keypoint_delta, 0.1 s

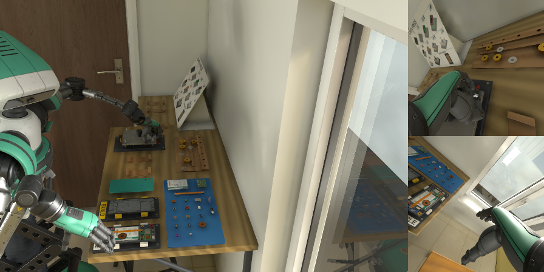R -283 732 724, 0 100 0, 99 0 13, 96, tips 15 -12 123, 21 106 124, 4 106 125, -13 107 122, -28 104 102. L -213 873 1516, 0 100 0, -67 0 -74, 16, tips 17 -25 106, 17 -69 108, 6 -43 74, -10 -42 64, -22 -40 58. Base. Camera 1761, 1 48 88, 100 -3 0

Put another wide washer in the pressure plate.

R500500500 L500497500497501497503501503t500500500i500500500m500500500r500500501l500500500 B500500500
